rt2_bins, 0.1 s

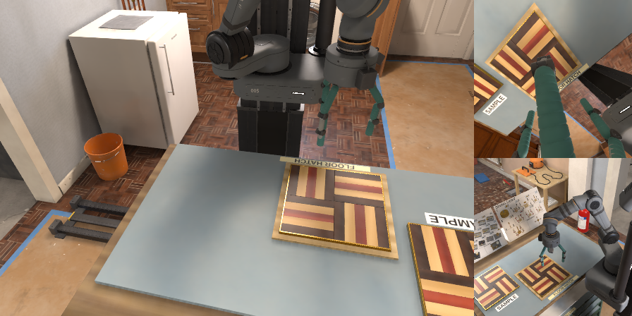R 377 206 200, 1 -1 -100, -4 -100 1, 128. Base. Camera 1062 117 667, -75 -17 -64, -19 98 -4

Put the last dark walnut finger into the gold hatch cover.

1 128 128 128 128 128 128 1 128 128 128
